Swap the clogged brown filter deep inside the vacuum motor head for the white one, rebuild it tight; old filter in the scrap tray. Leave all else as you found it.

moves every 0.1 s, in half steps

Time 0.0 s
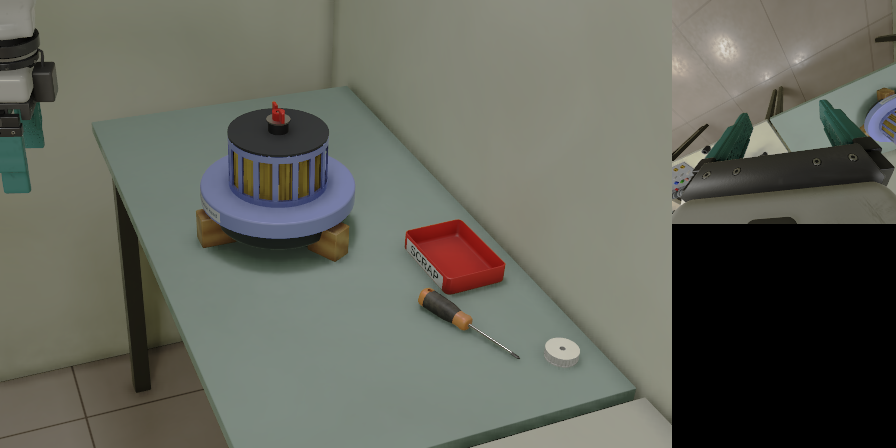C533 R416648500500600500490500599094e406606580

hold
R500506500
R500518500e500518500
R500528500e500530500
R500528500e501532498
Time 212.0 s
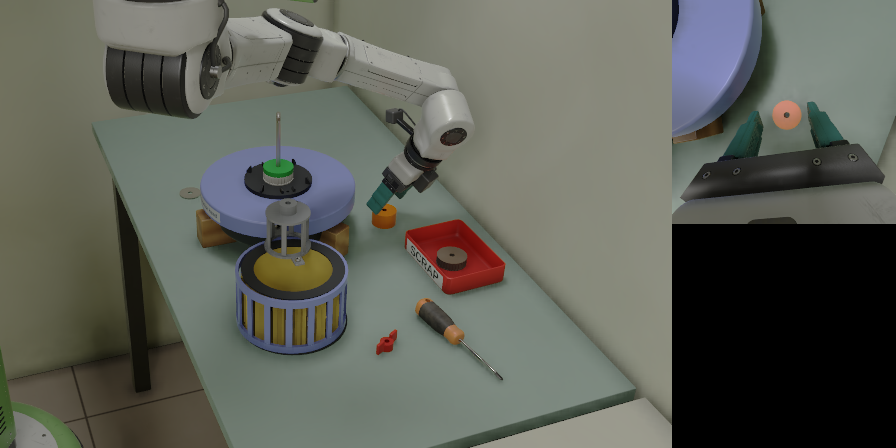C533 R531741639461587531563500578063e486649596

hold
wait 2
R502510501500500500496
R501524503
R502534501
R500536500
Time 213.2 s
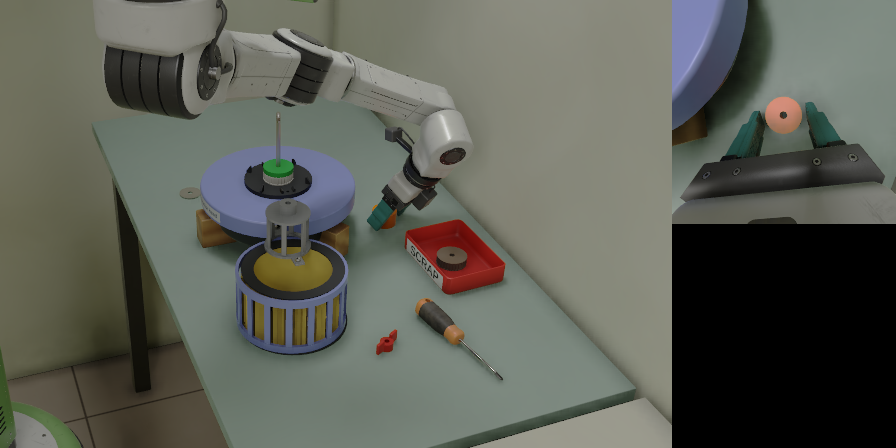C533 R531750640461587531563500578059e490655592

hold
R500500500500500500480
hold
hold
hold
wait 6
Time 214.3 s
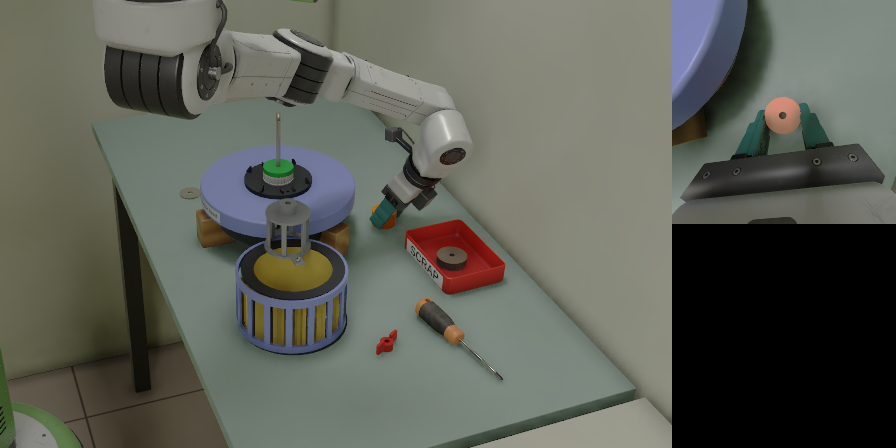C533 R531750640461587531563500578043e490655592

R500496500
R500482500500500500495
R498460499
R496434501e475452528
R494412500
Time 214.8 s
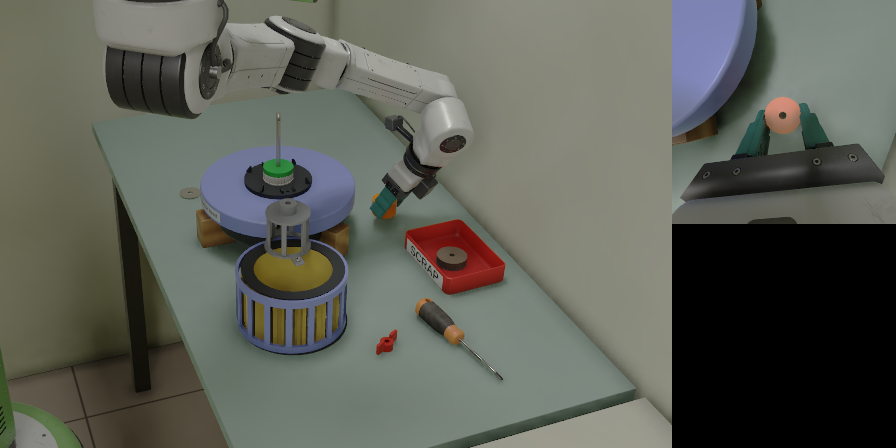C533 R531742640462587531563500578042e486649596

R486400498
R480396496
R470398497e447432528
R462402494e449430524
R454406494
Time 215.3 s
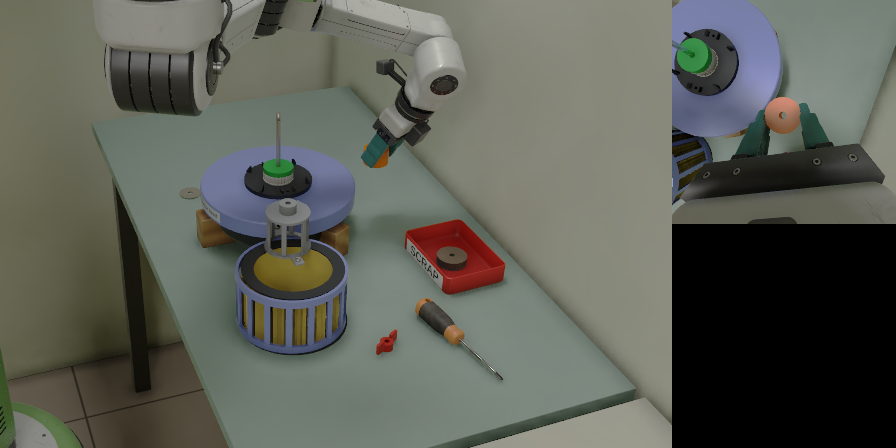C533 R524715639462587532563499578042e473631604

R446410492
R436416490
R426426489
R418436489
R412446487e410448493
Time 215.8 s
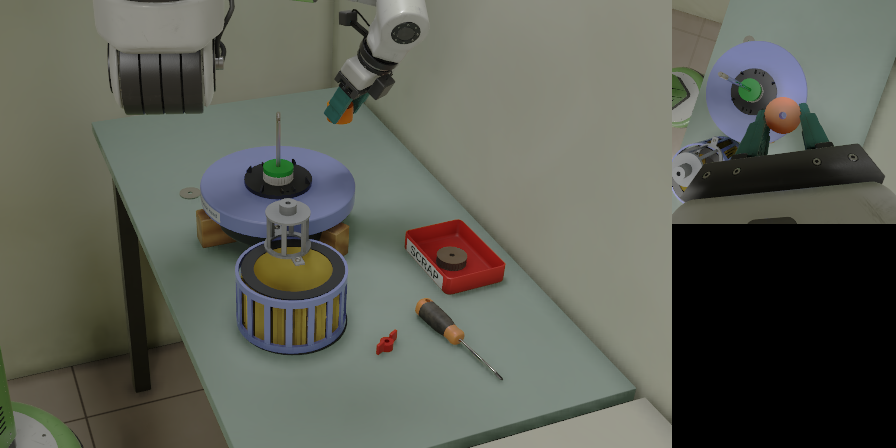C533 R506693636462587532563499578042e451616606

R406458485
R404470485
R418484487
R438498491
R466512496
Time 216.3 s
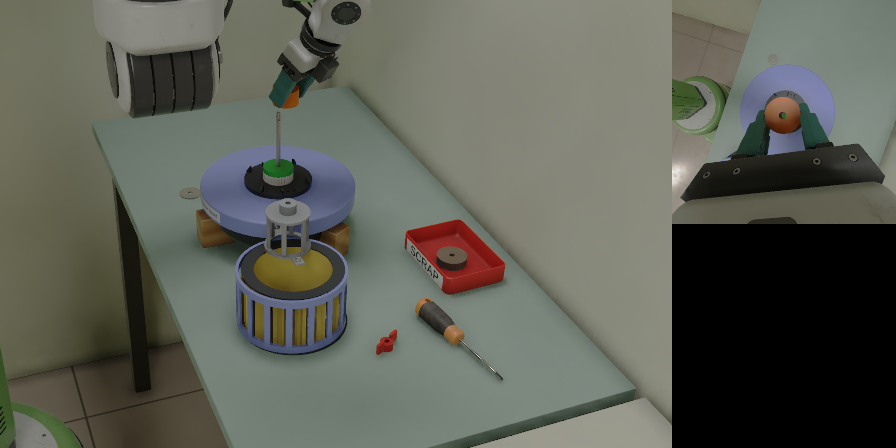C533 R484687633462587531563500578042e430609602

R486518498
R498514499
R500506500
hold
hold
hold
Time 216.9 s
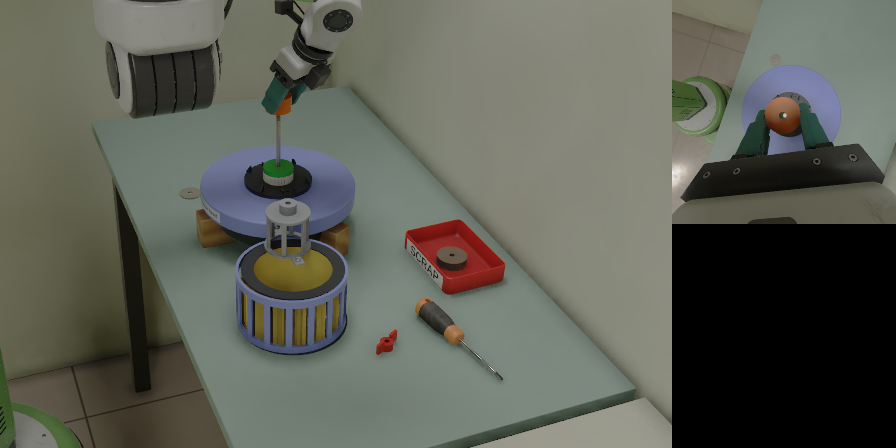C533 R482689632461587531563500578042e428610602

hold
R500502500
R500506500
R500510500
R501510498
R501510498
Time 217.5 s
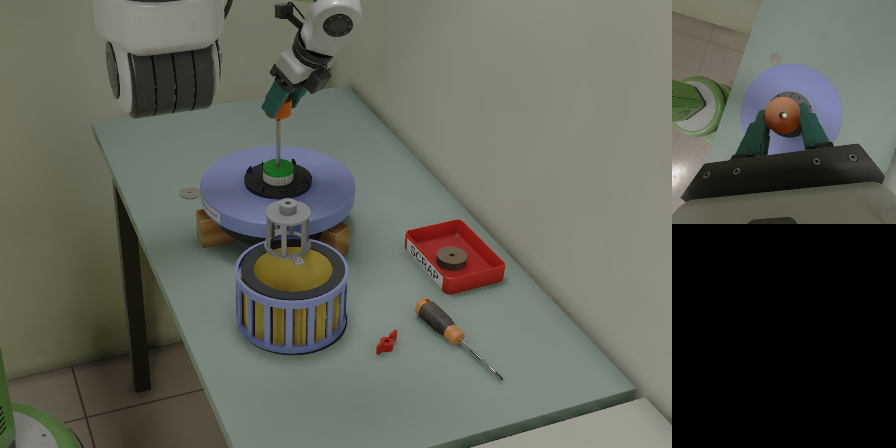C533 R482691632461587531563500578042e429611602

R500510500
R500510500
R500510500
R500510500
R500510500
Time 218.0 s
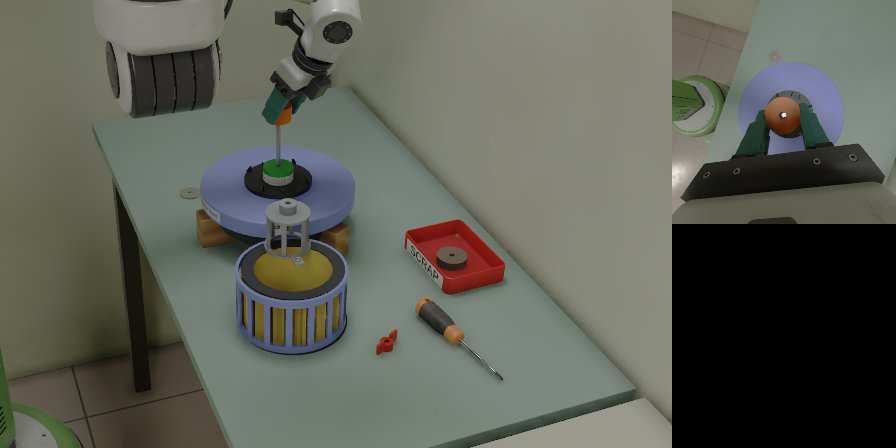C533 R482694632461587531563500578042e429613602

R500510500
hold
R500502500
Re502494501
hold
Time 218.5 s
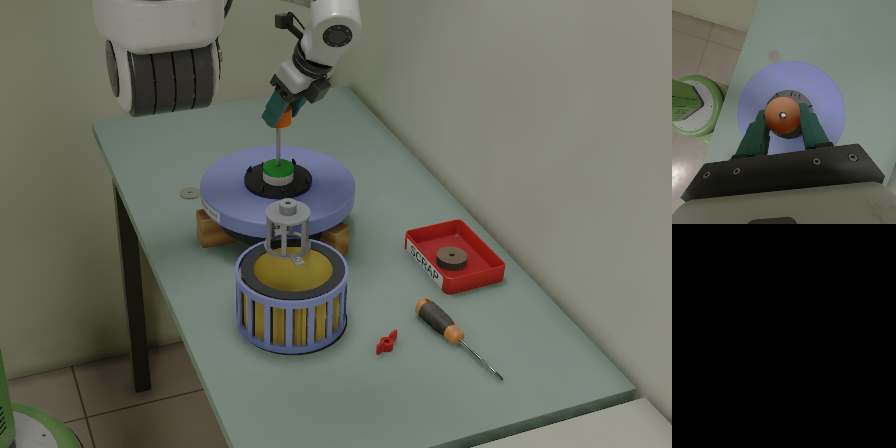C533 R482695632461587531563500578042e429614603

hold
R500518500
R500538500
R500556500
R500566500
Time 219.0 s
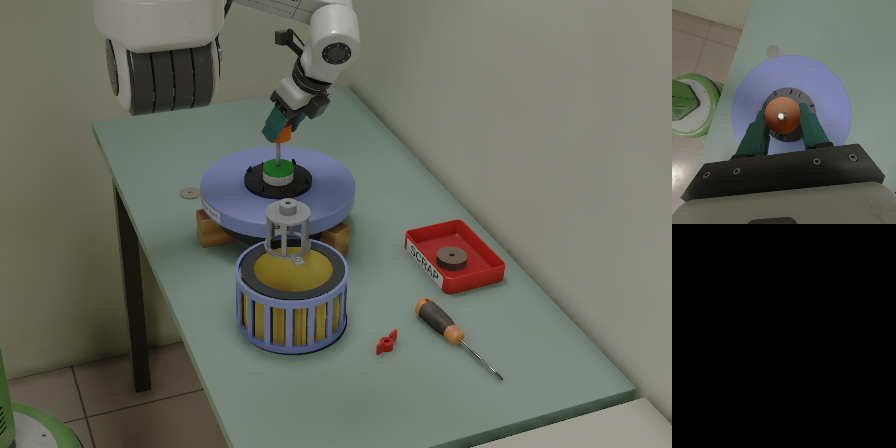C533 R482705632461587531563500578042e430618603

R501568498
R501562498
R500544500
R500526500
R500512500
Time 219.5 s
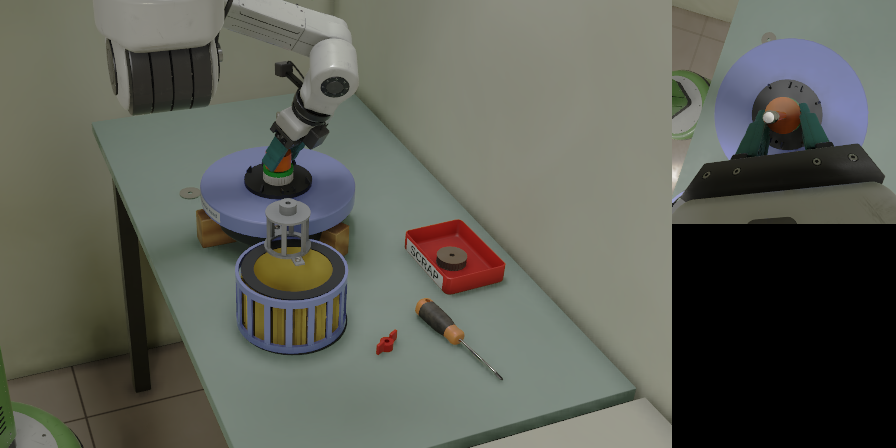C533 R482717632461587531563500578042e433628603

hold
hold
R500500500500500500513
hold
hold
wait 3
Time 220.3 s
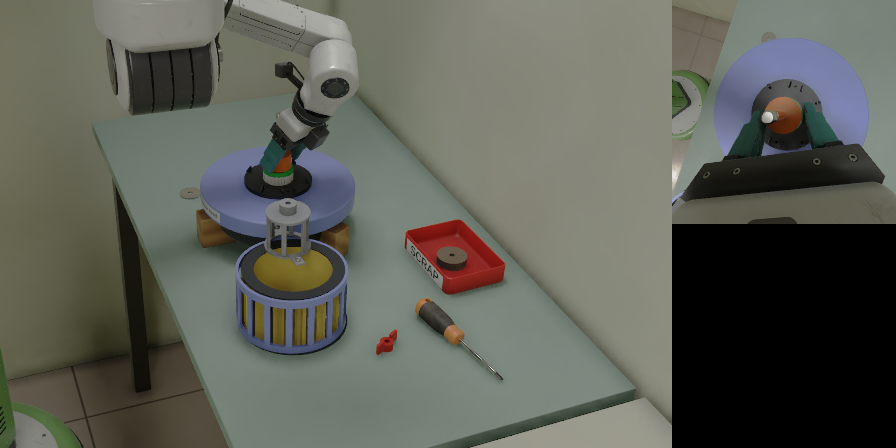C533 R482717632461587531563500578055e433628603

R500500500
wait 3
R500482500e499482502
R500460500
R500434500
R500416500
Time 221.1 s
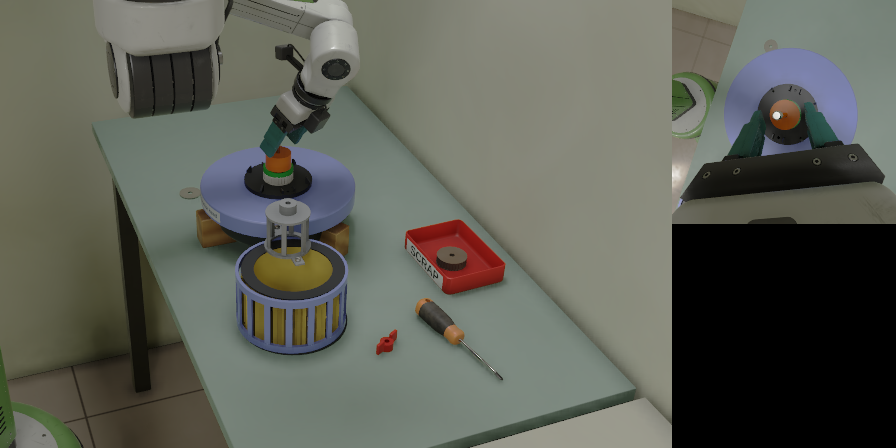C533 R482707632461587531563500578055e432622603

R498408499
R499408497500498500500
R500424487497490497500e492450493
R501444469494478494500e489472495
R503466436492458485500e481500494
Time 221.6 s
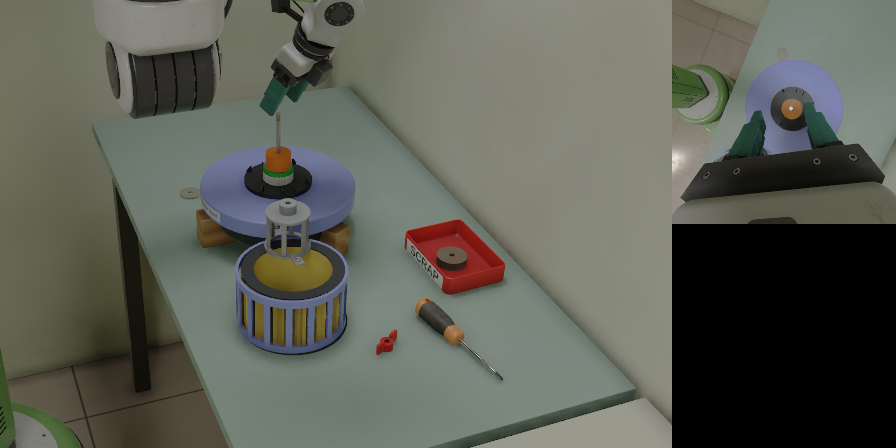C533 R483687627462589524553500585055e428610602

R508484408490438478500e471520493
R510498394489426474500e459536489
R511508390492424470500e450542485
R513518393497424470500
R514522395499424470500
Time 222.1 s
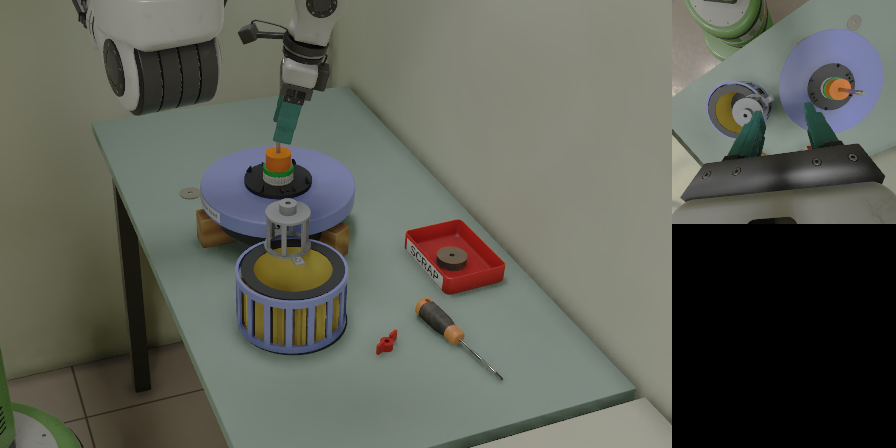C533 R485688599480598499489499599055e417618598

R515532400503426470500
R512538407508430473500e455558471
R510548428508446480500e467552477
R507552452506462487500e480550483
R503546476502480492500e493538487
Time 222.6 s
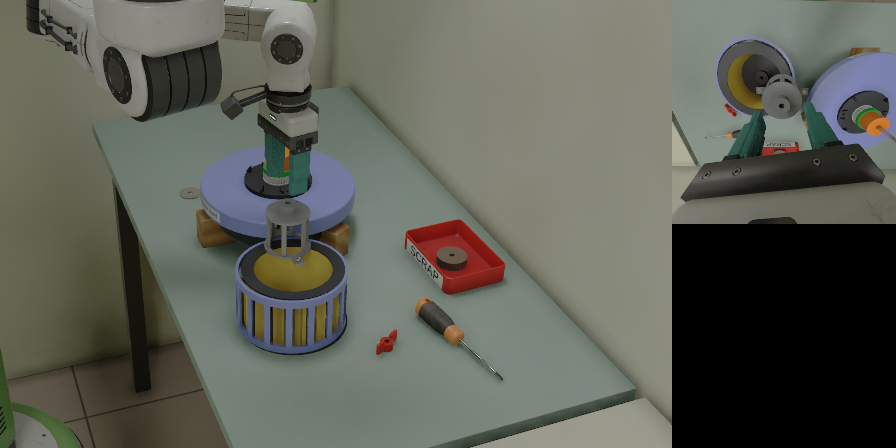C533 R488700580500600500442500582055e407634592

R500536492
R500518500
R500506500
hold
hold
hold
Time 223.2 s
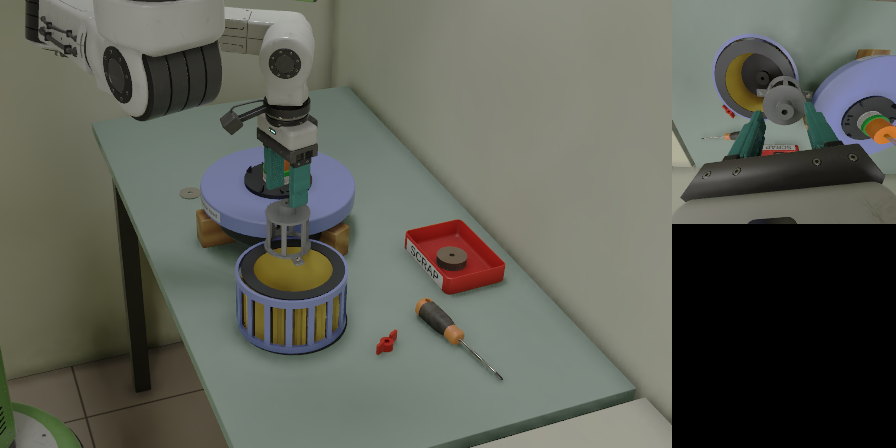C533 R488703580501600500442500581055e406637591

R502516501500502500485
R504530501500504500500
R504532501500504500500
R502524501
R501514498
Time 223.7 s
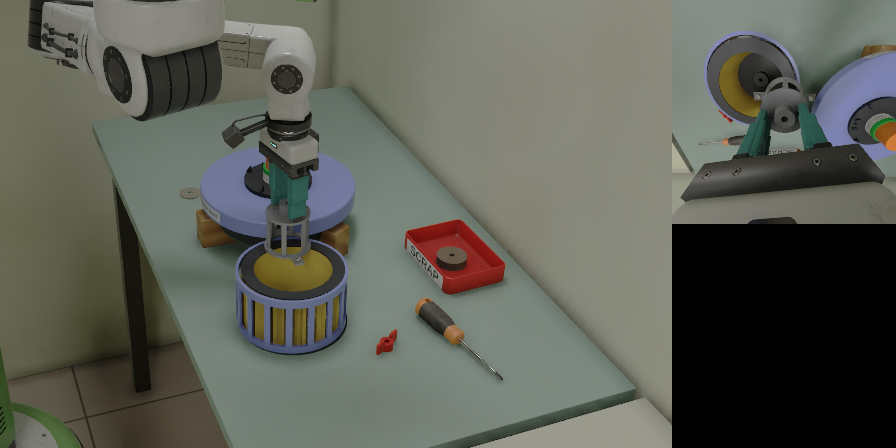C533 R489710580501600500444500583040e407640591

hold
hold
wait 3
R499498502500500500479
hold
R500500500
